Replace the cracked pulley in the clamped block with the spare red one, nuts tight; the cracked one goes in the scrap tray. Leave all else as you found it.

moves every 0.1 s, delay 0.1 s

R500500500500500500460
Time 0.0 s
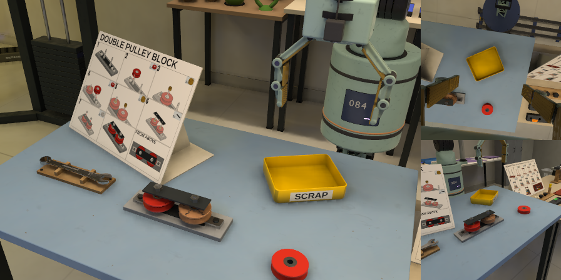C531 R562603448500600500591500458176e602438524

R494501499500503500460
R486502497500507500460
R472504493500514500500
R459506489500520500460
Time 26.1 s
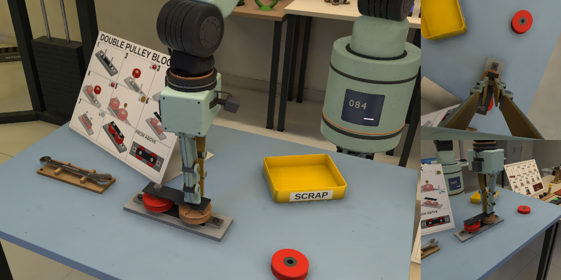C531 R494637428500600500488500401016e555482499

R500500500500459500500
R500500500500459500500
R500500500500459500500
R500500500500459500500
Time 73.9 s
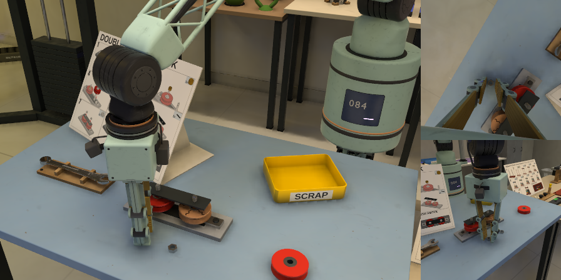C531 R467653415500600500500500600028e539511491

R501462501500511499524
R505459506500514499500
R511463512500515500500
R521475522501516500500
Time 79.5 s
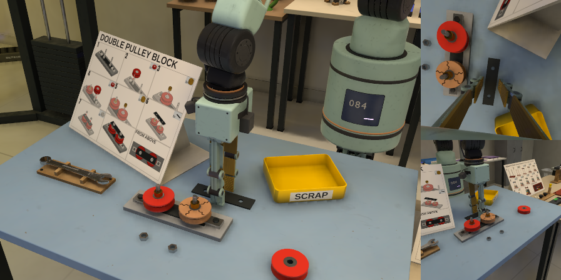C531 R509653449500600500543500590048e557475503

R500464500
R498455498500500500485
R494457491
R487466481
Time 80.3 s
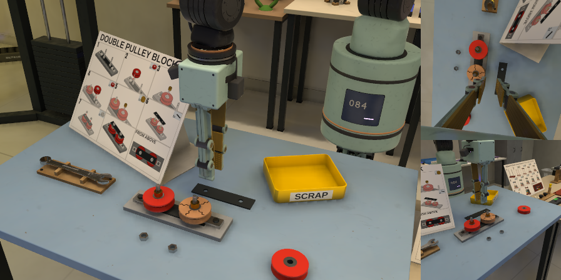C531 R501630438500600500543499590033e560470506

R486507479
R493511489
R497508496
R499503499
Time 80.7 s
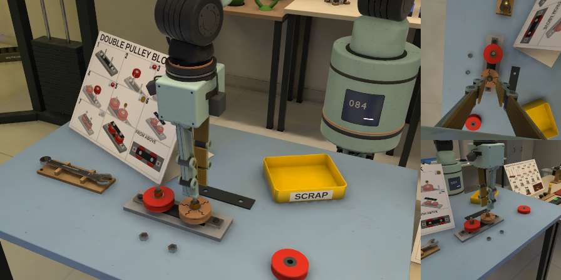C531 R494633428501600501542498591033e556480500

hold
hold
R500505500
R500511500
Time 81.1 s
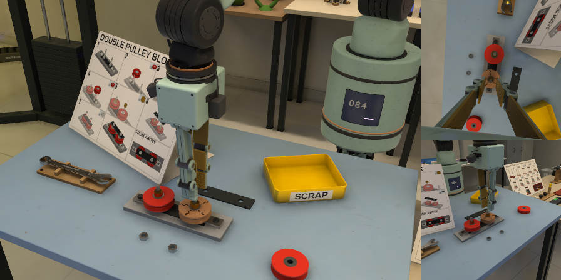C531 R494634428500600500542500591033e556480500

R500517500
R500518500
R500514500
R500510499
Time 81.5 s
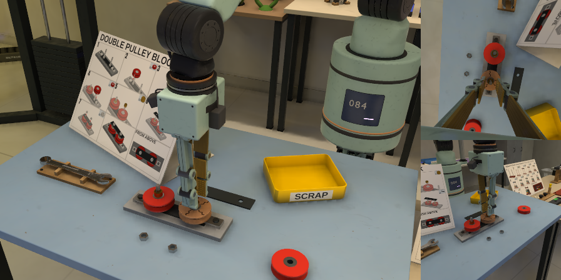C531 R494640428500600501542499591033e555483498

R500505500
hold
hold
R500500500500500500480
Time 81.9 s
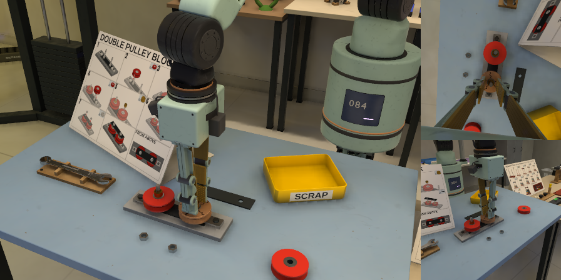C531 R494642428500600500542500591033e554484497

hold
R500500500
hold
hold
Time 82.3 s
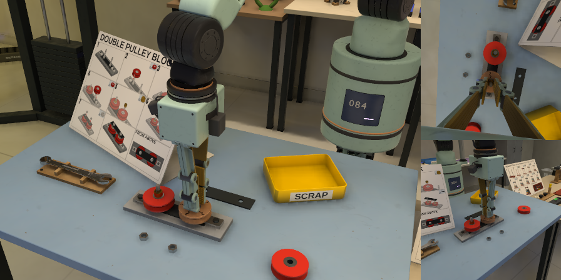C531 R494642428500600500542500591019e554484497

hold
R500500500500500500493
R500500500500500500504
hold
hold
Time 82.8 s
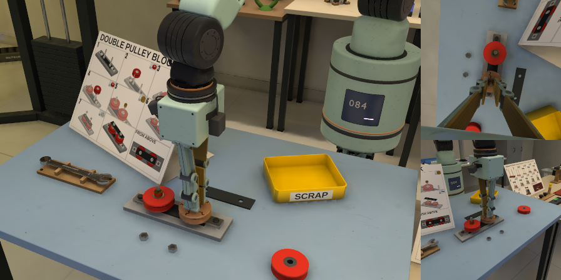C531 R494642428500600500542500591018e554484497

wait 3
R500492500
R500484500
R500476500
R500475498
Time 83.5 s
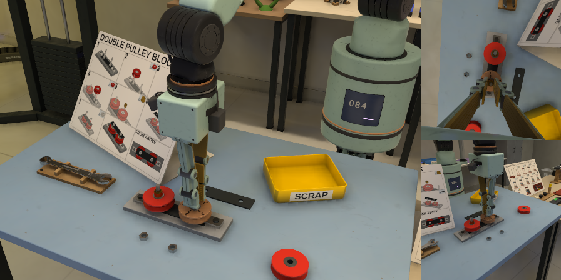C531 R494639428500600500542500591018e555483498

R501479490
R502487479
R503497466
R503502457
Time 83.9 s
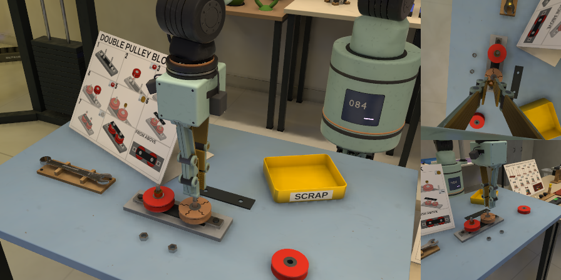C531 R494630422500600500542499591018e557483496

R503512458
R503522467
R502535480
R501542491
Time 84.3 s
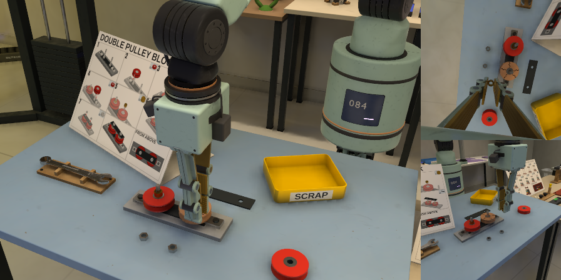C531 R496636406501600502542498591018e557496486

R499540498
R500531500
R500520500
R500513500499500501512
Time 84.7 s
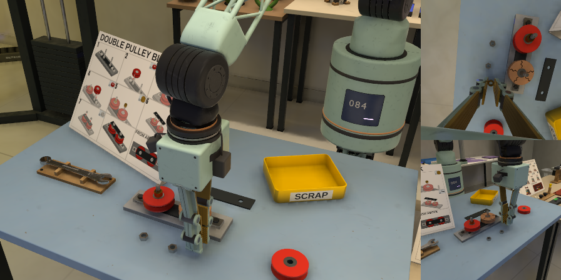C531 R496650405501600501542499591018e555502483

R500506501
hold
R500500500
hold
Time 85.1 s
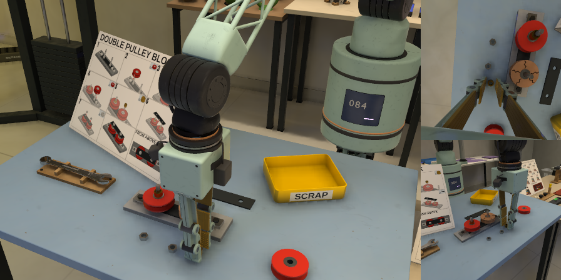C531 R496653405500600500542500591030e554502483

hold
R500492500
R500482500
R500467501
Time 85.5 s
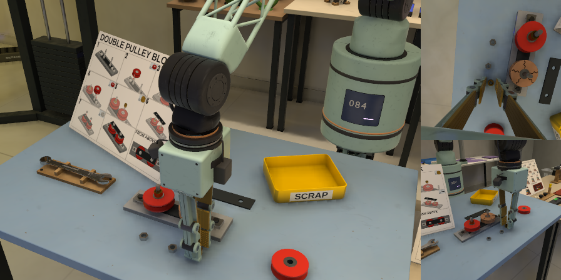C531 R496651405500600500542500591030e555502483

R500459502500500500540
R499458509500500500540
R498466518500500499540
R497480531501500499540
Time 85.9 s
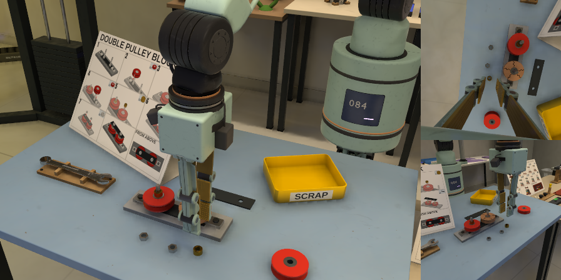C531 R496635407499600499542501591041e558492488

R497490541501500499539
R497498541
R497502535
R498506521
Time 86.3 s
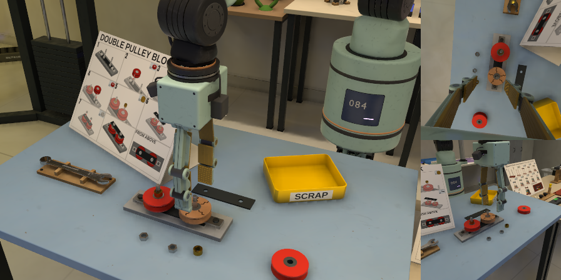C531 R494631425500600498542502591086e557479500

R499509510
R500506502
R500503500
R500500500
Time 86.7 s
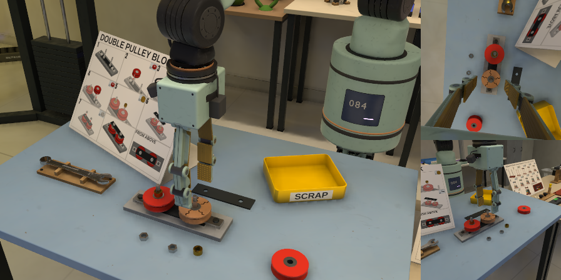C531 R494634428500600499542501591086e556479500

hold
R500501500
R500508500
R500517499
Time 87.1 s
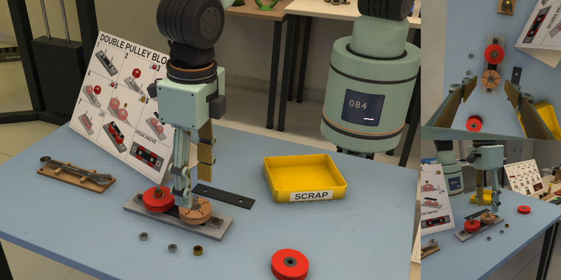C531 R494635428500600500542500591086e556480500

R500525499
R500526500
R500522500
R500517500
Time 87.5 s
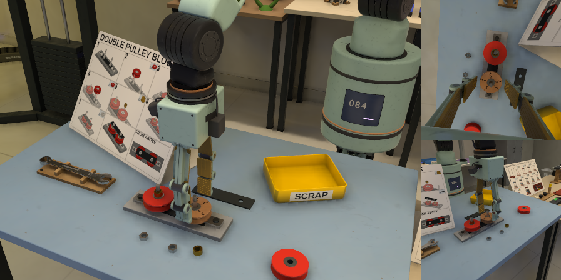C531 R494645428501600500542499591086e553486497

R500509500
hold
hold
R500500500500500500476
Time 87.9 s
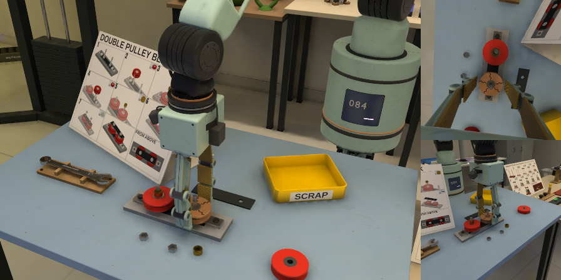C531 R494647428500600500542500591086e553487496

hold
hold
hold
hold
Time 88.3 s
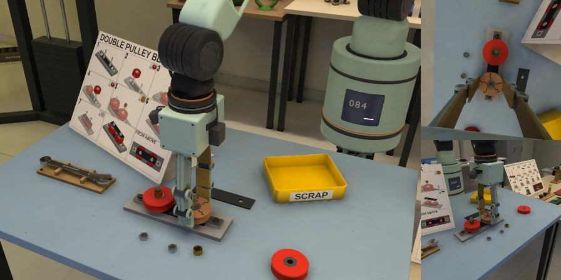C531 R494648428500600500542500591069e553487496

hold
R500500500500500500492
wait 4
R500492500
R500482500
R500473500
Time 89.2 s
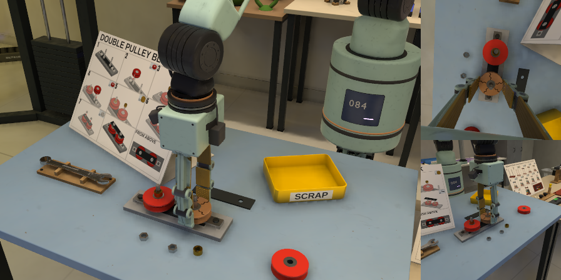C531 R494647427500600500542500591069e553487496

R500470500
R502471501
R506473503500502500500
R517483509500506500500
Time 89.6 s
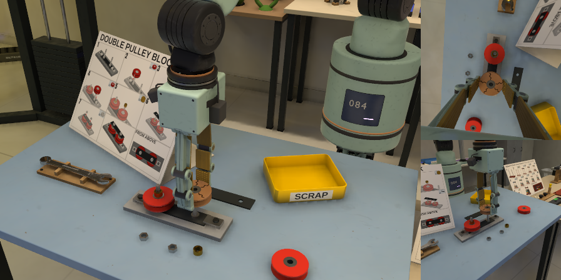C531 R494635428500600500542500591069e556480500

R530492516501510500500
R540497521501513500500
R545498524501515499500
R547499525501516498500
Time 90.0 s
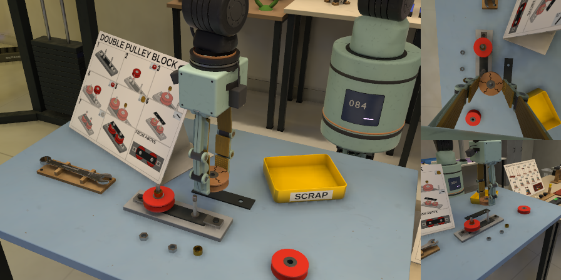C531 R508630435498600499557502582069e567466506

R547499525502516498500
R547500525502516498500
R547499524501515498500
R547500525501515498500
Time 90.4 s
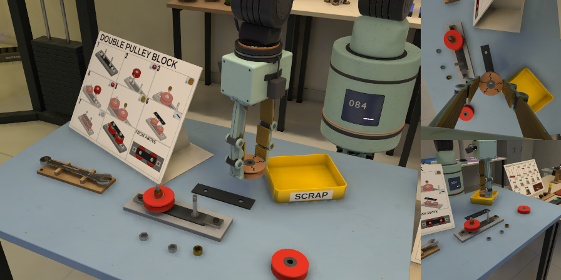C531 R526630444498600499573502568069e575458509

R547499525502516498500
R547500525502516498500
R545502524501515498500
R538511520501512498500
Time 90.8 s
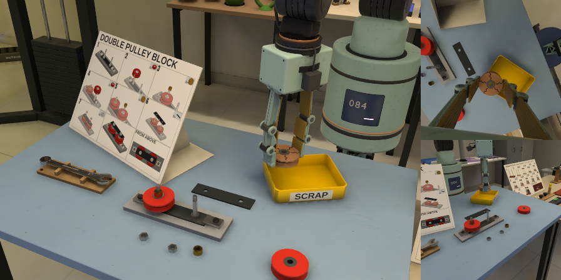C531 R546630455498600499587502549069e586450514

R528519514501509497500
R515521507502505497500
R505516503501502498500
R500508500
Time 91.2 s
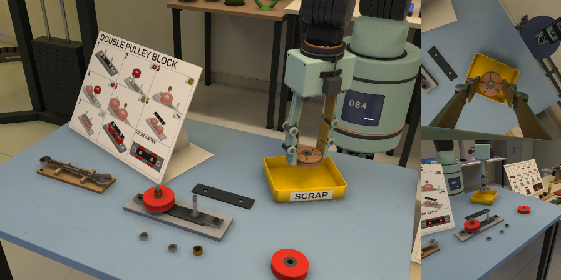C531 R559637462500600500593500536069e589450511

hold
hold
R499509500
R497518500
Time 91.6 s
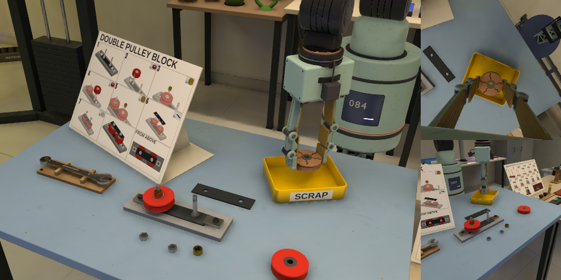C531 R559639462500600500593500536069e588451511

R497526500
R499527500
R500522500
R501514500500500501514
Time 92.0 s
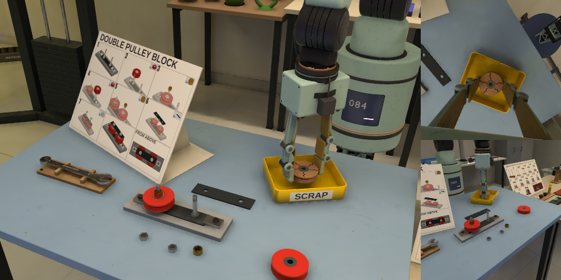C531 R558649462501600500593499536069e584457505

hold
R500501499
hold
hold
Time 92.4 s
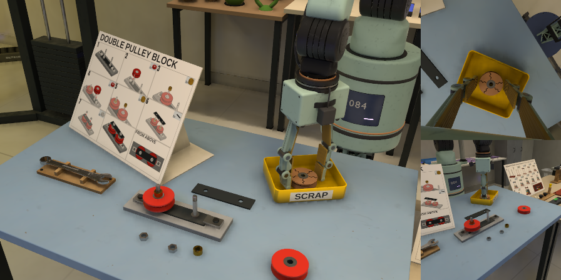C531 R558652462500600500593500536083e583460502

hold
hold
R500491500
R500479500
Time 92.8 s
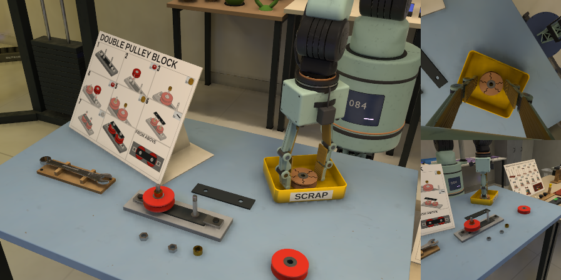C531 R558652462500600500593500536083e583460502

R500463499
R499456495500499500507
R496460484500497499500
R492473472501496499500
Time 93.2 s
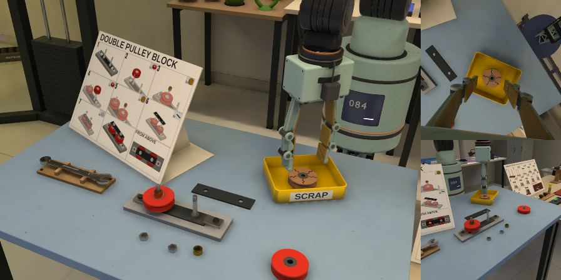C531 R557634459499600499593501538087e590449512

R488488458501494499500
R487496450500492500500
R487501447500491500500
R487502446500491500500
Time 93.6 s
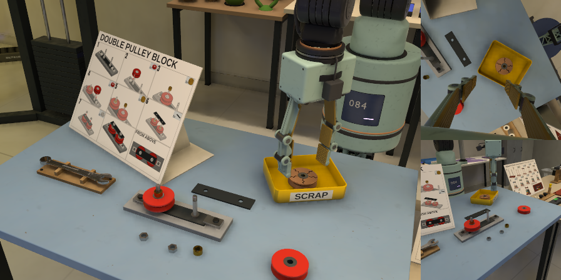C531 R553630442500600501589499546090e589453508

R486501447499492501500
R486502447498492501500
R487502447498491501500
R486502447498491500500
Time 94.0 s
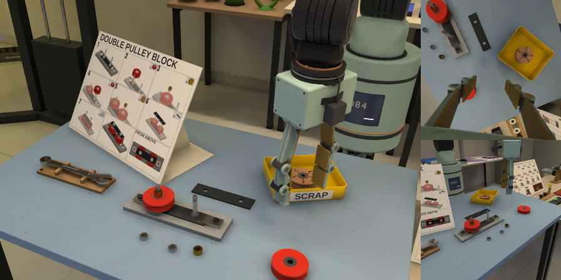C531 R547630420501600502582498557090e587464496

R486503448497492500500
R487507451497493501500
R491518462498494501500
R494528474498496501500
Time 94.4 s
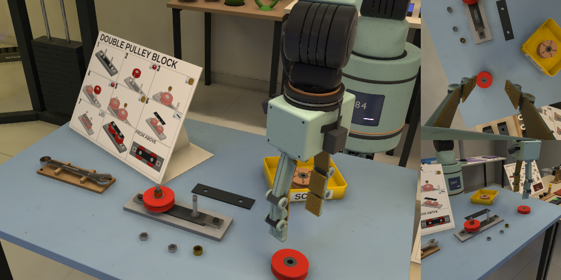C531 R541632398501600502575498566090e584477484

R496527487497498501500
R499519495
R500509500
hold
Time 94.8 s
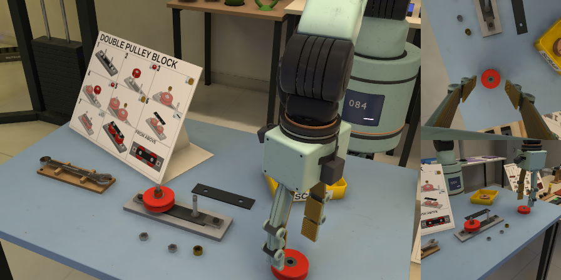C531 R540642393500600501573499568090e581487477

hold
hold
R500508501
R499514502
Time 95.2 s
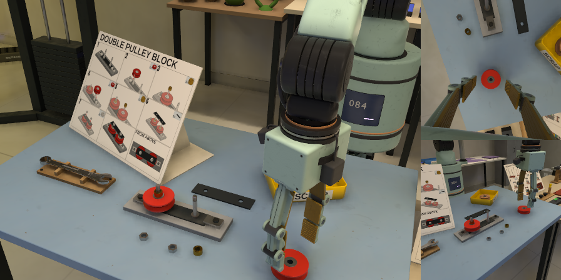C531 R540642394500600500573500568090e581486478

R499520501
R500521501
R500519500
R500514500
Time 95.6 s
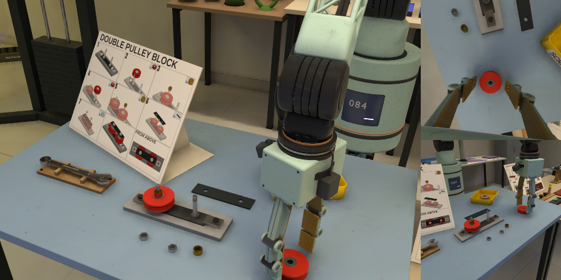C531 R540652394500600500573500568090e580491475

R500506500
hold
hold
R500500500500500500473
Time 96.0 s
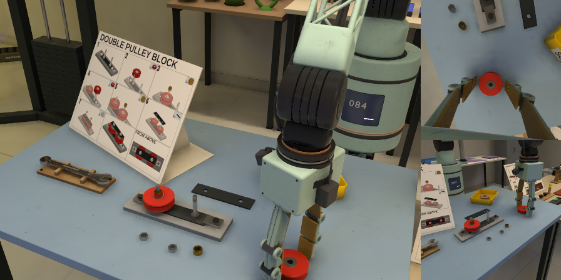C531 R540653394500600500573500568090e579492475

hold
hold
hold
hold
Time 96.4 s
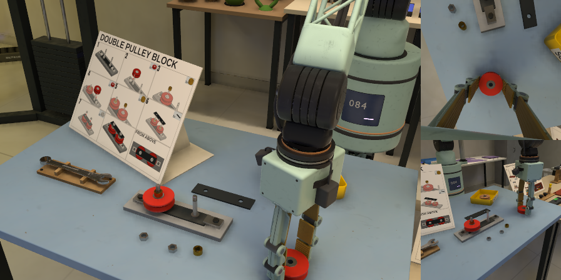C531 R540653394500600500573500568069e579492475

hold
R500500500500500500492
hold
hold
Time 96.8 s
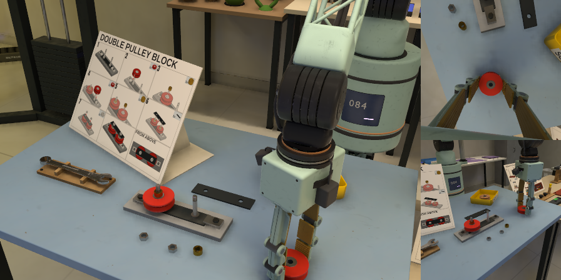C531 R540653394500600500573500568069e579492475

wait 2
R500491500
R500480500
R500464501
R498455501
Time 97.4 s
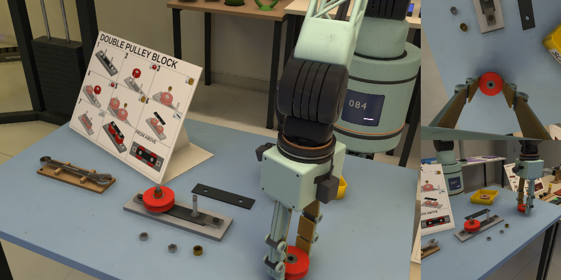C531 R540647394500600500573500568069e581487477

R492457506501498500500
R483466512501496500500
R472481521501493499500
R463491528501491499500
